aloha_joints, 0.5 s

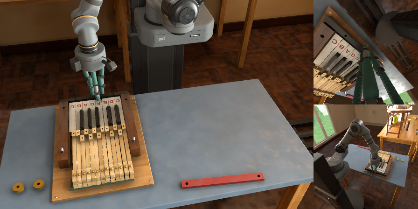R joints -9 88 35 119 -9 30 5, 277 -294 59, -1 0 -100, -100 0 1, 24. Torso joints 717. Base. Camera 1218 -251 840, -72 14 -67, 19 98 0
[-0.160, 1.527, 0.613, 2.078, -0.163, 0.530, 0.094, 0.18, 0.717, 0.000, 0.000, 0.000]

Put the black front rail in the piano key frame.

[-0.163, 1.530, 0.630, 2.077, -0.160, 0.511, 0.102, 0.30, 0.717, 0.000, 0.000, 0.000]
